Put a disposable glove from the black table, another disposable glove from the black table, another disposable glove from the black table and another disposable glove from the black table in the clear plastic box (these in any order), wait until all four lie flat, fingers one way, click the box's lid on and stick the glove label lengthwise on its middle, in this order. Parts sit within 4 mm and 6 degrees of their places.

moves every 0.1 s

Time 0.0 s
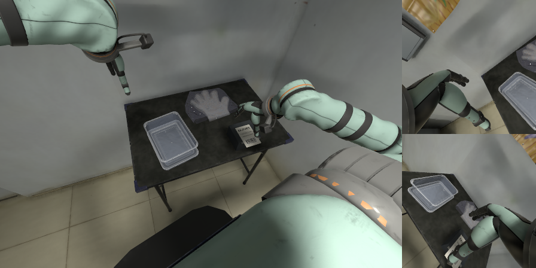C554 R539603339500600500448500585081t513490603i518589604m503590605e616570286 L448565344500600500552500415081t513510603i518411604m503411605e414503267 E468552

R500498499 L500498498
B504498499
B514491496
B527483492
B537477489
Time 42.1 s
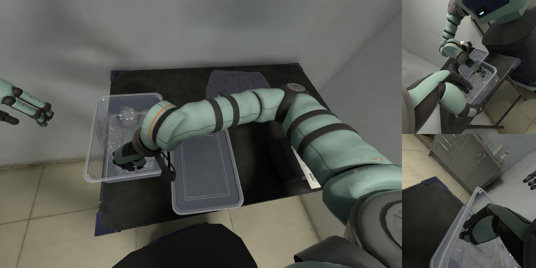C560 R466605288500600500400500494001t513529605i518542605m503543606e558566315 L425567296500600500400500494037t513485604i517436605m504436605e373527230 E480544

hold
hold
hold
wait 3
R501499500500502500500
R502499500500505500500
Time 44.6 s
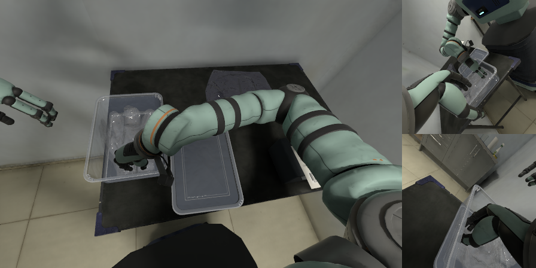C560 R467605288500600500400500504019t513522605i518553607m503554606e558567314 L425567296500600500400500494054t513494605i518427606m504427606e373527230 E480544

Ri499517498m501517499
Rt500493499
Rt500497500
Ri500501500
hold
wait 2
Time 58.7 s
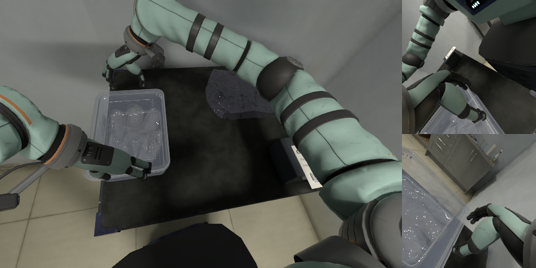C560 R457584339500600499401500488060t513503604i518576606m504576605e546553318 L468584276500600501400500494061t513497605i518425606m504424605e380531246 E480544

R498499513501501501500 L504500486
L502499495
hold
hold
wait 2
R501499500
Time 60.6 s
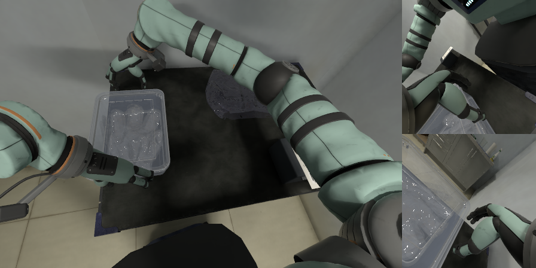C560 R457589342500600500401500489060t512503604i518576606m504576605e546555317 L469589273500600500400500495061t513497605i518425606m504424605e380534246 E480544

R502498493 L500498506
R501498495 L500498504
R501499496 L500499502
R501497496i500499500 L500497501t499495500i499503500m499502500
R501494497t502500501 L500494501t499487500i499508500m499505500
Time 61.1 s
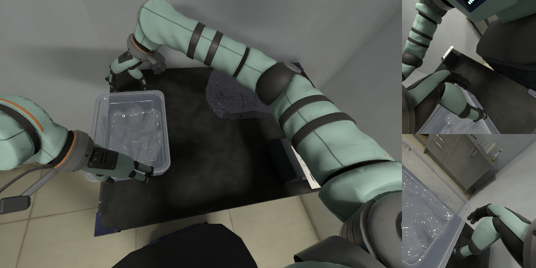C560 R457588340500600500401500490060t511503604i517576605m504576605e547555317 L469588275500600500400500495060t515496605i518425606m504424605e380534247 E480544

R499490497501500497500t503500501i501499500 L498490500501500498500t499480498i499513499m499508499
R495484497501500492500 L495484499502500493500t499486498i500509499m499506499
R493481497502499489500i502499500 L493482498503500489500t499508500i500495500m499500500
R494483497503499486500t503499500 L493484498503500486500t499516500i501489500m499495500
R495486496502500485500 L495487499502500485500m499495500
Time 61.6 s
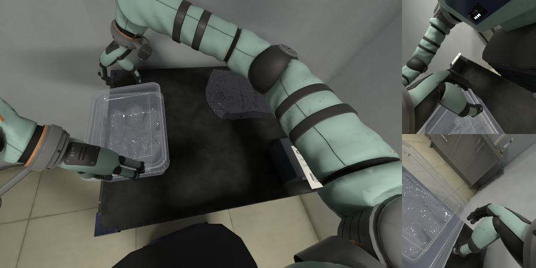C560 R455581340516599503402516489060t512503605i518575605m504576605e538546318 L467581275515599503401515496049t513489605i517429606m504426605e375534238 E480544

R495488497502500486500t503499500 L495489499502499486500t499509500m499496500
R497490498502500489500i499500500 L496491500502499489500t500504500i500498500m498498500
Rt504500500 Lt500501500
R501497499t500500499 Lm500501500
Rt499500500
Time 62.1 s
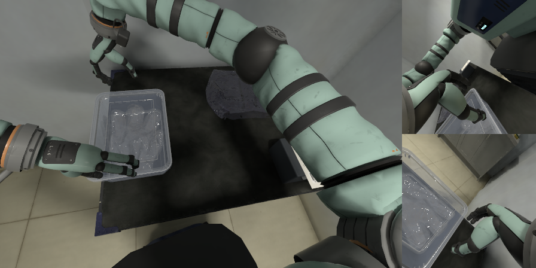C560 R454578339531595505405531490060t515503605i518575605m504576605e530539316 L465578275530595505405531496061t513497604i518424605m503423605e373538231 E480544

Rt498500500
hold
R502499498500500501500 L502499498500500501500m500501500
R506501491500500505500 L506501497499500506500
R510504484498499510500 L510504496498500512500
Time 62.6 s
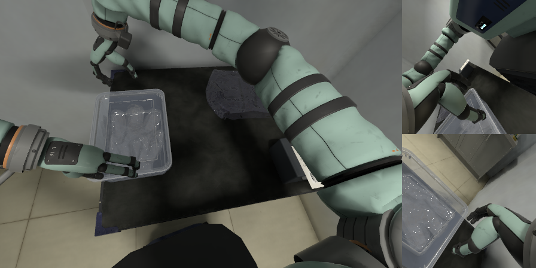C560 R455578338527596505405528490060t513503605i518575605m504576605e533540317 L466578275527596505404527496060t513497604i518424605m503424605e373537232 E480544

R513506480497498514500 L513506495497500517500
R514506478497498515500 L512508495497500518500e517481532
R513506478497498514500 L509513496498500514500
R511506481497498512500 L505517497499500508500
R506503488498499507500 L502515499
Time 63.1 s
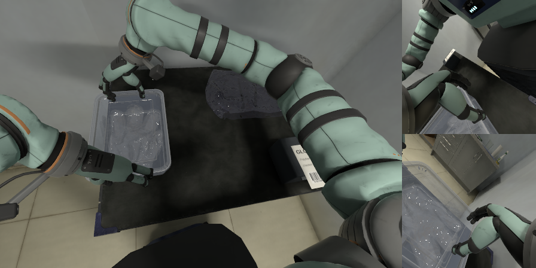C560 R459583326502600501401502486060t513503605i518575605m504576605e551553318 L470586273501600500400501495060t513497604i518424605m503424605e379531246 E480544

L500511501500500501500
L499506502
L500501503
L500499504
L500498504
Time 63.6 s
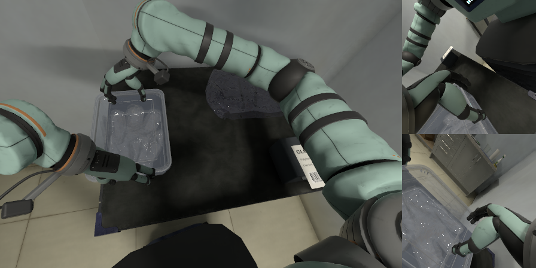C560 R460583326500600500401500485060t513503605i518575605m504576605e553554318 L469589274500600500400500495060t513497604i518424605m503424605e380533247 E480544

L500498503
L500499503
L500499502
hold
L501498500
hold
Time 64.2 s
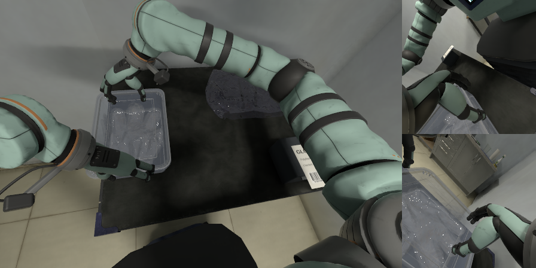C560 R460583326500600500401500485060t513503605i518575605m504576605e553554318 L469589276500600500400500495060t513497604i518424605m503424605e381533247 E480544

hold
hold
L501498496
L502496494
L501489496
L500483501
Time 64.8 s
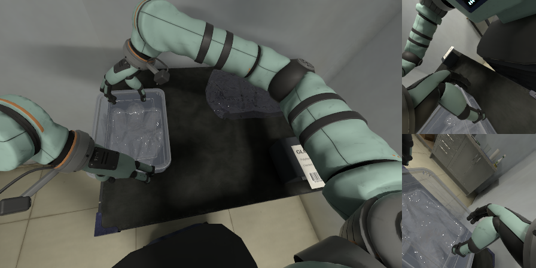C560 R460583325500600500401500485060t513503605i518575605m504576605e553554318 L469587275500600500400500495060t513497604i518424605m503424605e380532247 E480544

L499487511500499500500
L497493521500498500500
L495497526500498500500
R501499499 L495500528500498500500
R501503499 L495502526500498500500
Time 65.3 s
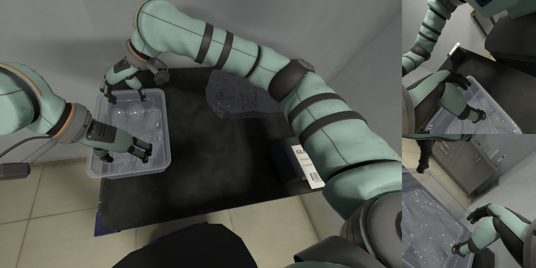C560 R460583325500600500401500485060t513503605i518575605m504576605e553554318 L467584287500600500400500492060t513497604i518424605m503424605e382532250 E480544

R501507499 L496502522501498500500
R501509499500501500500 L498506513
R501508499 L500509505
R501506499 L500507500
R501504499 L500504499
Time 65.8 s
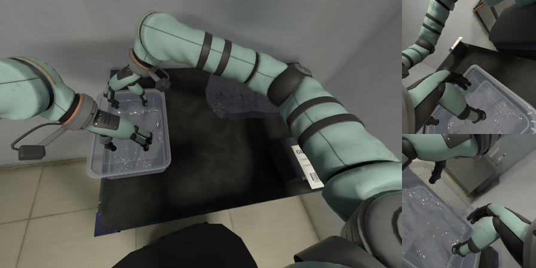C560 R460588325500600500401500486060t513503605i518575605m504576605e553557317 L466588293500600500400501490060t513497604i518424605m503424605e383535252 E480544

R501503499 L501503499500499501500
R501503499 L501503499
R501503499 L501503499500500500500
R500504500 L500504499
R500504500
